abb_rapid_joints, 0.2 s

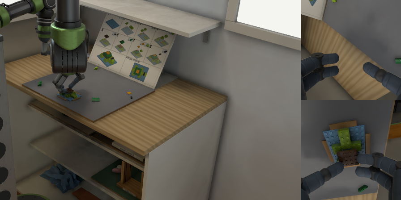R joints -54 -9 89 -31 -51 -104, 330 83 33, -2 26 -96, -100 5 4, 19, tips 0 -20 129, 12 18 131, -12 15 130. L joints 2 -16 116 4 -108 25, 402 250 142, 46 21 -86, -78 -37 -50, 38, tips 0 28 130, 12 -27 131, -12 -26 131. Torso joints 741. Base. Camera -642 -1063 779, 71 53 -46, 62 -78 8
T_ROB_R: MoveAbsJ [-53.5,-9.1,89.2,-31.0,-50.9,-104.4], vmax, fine, tool0;
T_ROB_R: g_MoveTo 19.4;
T_ROB_R: Set_thumb [0.0,-20.3,129.4];
T_ROB_R: Set_index [11.5,17.8,131.0];
T_ROB_R: Set_middle [-11.5,14.6,129.9];
T_ROB_L: MoveAbsJ [1.6,-16.4,115.7,4.2,-108.2,24.5], vmax, fine, tool0;
T_ROB_L: g_MoveTo 37.6;
T_ROB_L: Set_thumb [0.0,28.1,129.7];
T_ROB_L: Set_index [11.5,-26.8,130.9];
T_ROB_L: Set_middle [-11.5,-26.4,130.8];
Set_torso [741.1];
Set_base [0.0,0.0,0.0];

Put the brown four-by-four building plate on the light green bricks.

T_ROB_R: MoveAbsJ [-52.9,-7.7,87.5,-31.3,-50.9,-103.8], vmax, fine, tool0;
T_ROB_R: g_MoveTo 4.0;
T_ROB_R: Set_thumb [0.0,-18.2,128.4];
T_ROB_R: Set_index [11.5,13.5,129.2];
T_ROB_R: Set_middle [-11.5,14.0,129.9];
T_ROB_L: Set_thumb [0.0,28.5,129.6];
T_ROB_L: Set_index [11.5,-27.2,131.1];
T_ROB_L: Set_middle [-11.5,-26.8,130.9];
